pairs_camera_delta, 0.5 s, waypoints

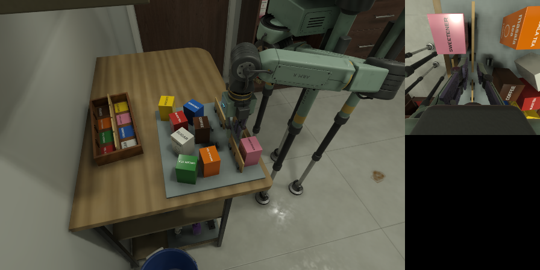R 99 -11 707, -1 66 75, -97 17 -15, 19. Base. Camera 1410, 1 -66 -75

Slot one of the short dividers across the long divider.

position x=+0 y=+14 z=+16 rotation rx=+0.0 ry=-0.1 rz=+0.0 | base forward=+0 left=+0 turn_left=+0.0
